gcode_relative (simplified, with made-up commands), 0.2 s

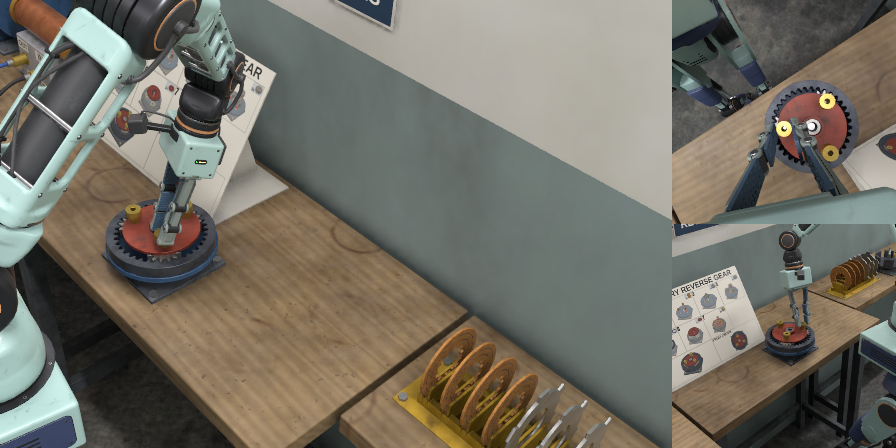R 344 195 116, -31 6 -95, 15 99 1, 25. Base. Camera -28 -714 934, 48 61 -64, 82 -57 7

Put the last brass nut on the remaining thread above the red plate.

G91 G1 X-1.4 Y-1.9 Z-0.1 A0.1 B0.1 C-25.6 S15.4
